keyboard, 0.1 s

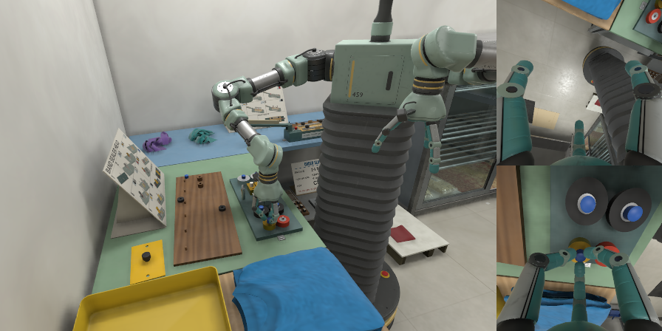R 46 614 799, 0 100 0, 100 0 -7, 16, tips 0 -14 146, 14 8 146, -15 10 147. L 394 315 651, 0 100 0, -91 0 41, 142, tips 0 82 147, 71 -41 147, -71 -41 147. Base. Camera 674, -2 46 89, 100 4 0

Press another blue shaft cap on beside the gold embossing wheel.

R> a11 r4 w12 z9 thumb 0 -5 1 index 4 2 1 middle -4 3 0
